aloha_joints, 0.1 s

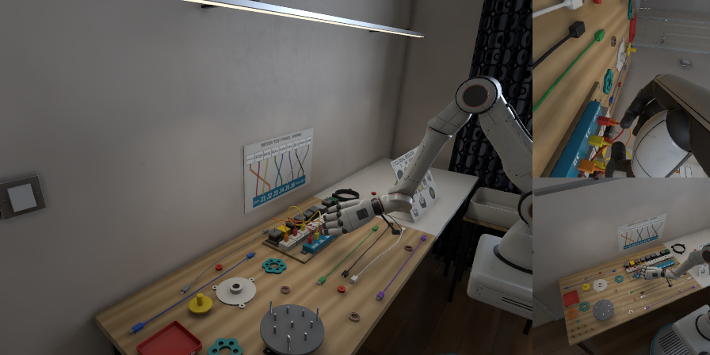R joints 4 32 130 -29 -63 -36, 669 88 98, 84 -8 -53, 13 99 6, 13, tips 24 42 155, 25 91 156, 9 62 105, -14 57 94, -31 56 84. Torso joints 536. Base. Camera 198 1114 717, 56 -75 -35, -80 -60 1
[0.066, 0.552, 2.269, -0.506, -1.092, -0.620, 0.09, 0.024, 0.042, 0.155, 0.025, 0.091, 0.156, 0.009, 0.062, 0.105, -0.014, 0.057, 0.094, -0.031, 0.056, 0.084, 0.536, 0.000, 0.000, 0.000]

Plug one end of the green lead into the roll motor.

[0.049, 0.417, 2.371, -0.506, -1.029, -0.442, 0.09, 0.024, 0.043, 0.155, 0.024, 0.091, 0.157, 0.009, 0.062, 0.105, -0.014, 0.058, 0.094, -0.030, 0.056, 0.084, 0.536, 0.000, 0.000, 0.000]
